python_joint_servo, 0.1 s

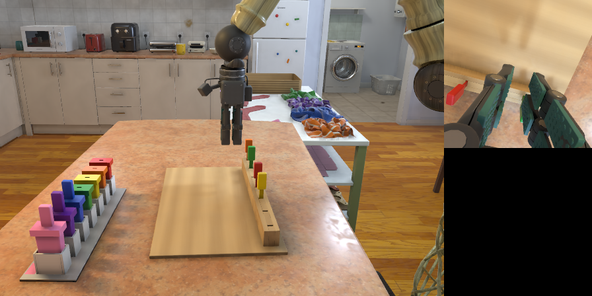R joints 166 20 -36 124 -14 -34 9, 471 -573 147, 0 0 -100, -61 -79 0, 23. Torso joints 649. Base. Camera 1112 126 454, -62 -71 -34, -75 66 1
arm.servo_j([2.904, 0.356, -0.629, 2.157, -0.237, -0.591, 0.160])
arm.gripper.move(0.023)
torso.move(0.649)
base.move(0.000, 0.000, 0.000)

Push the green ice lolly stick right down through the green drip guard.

arm.servo_j([2.932, 0.340, -0.683, 2.227, -0.241, -0.554, 0.123])
